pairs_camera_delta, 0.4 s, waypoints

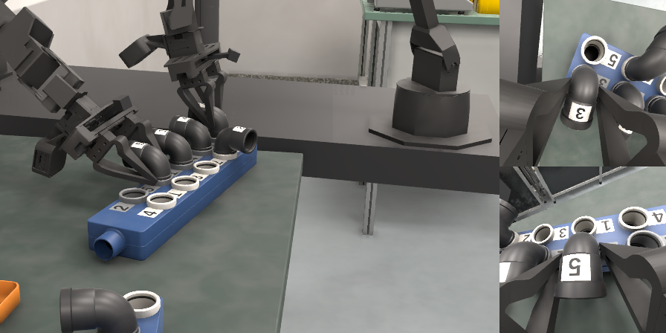R -125 9 932, 74 67 4, -25 33 -91, 43. L -59 -73 1089, 21 93 28, -24 33 -91, 30. Camera 377, 2 -94 -34

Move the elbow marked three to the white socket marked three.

R: position x=+0 y=+0 z=+0 rotation rx=+0.0 ry=+0.1 rz=+0.6 | L: position x=+0 y=-11 z=-8 rotation rx=+0.6 ry=-19.4 rz=-6.4 grip=-10
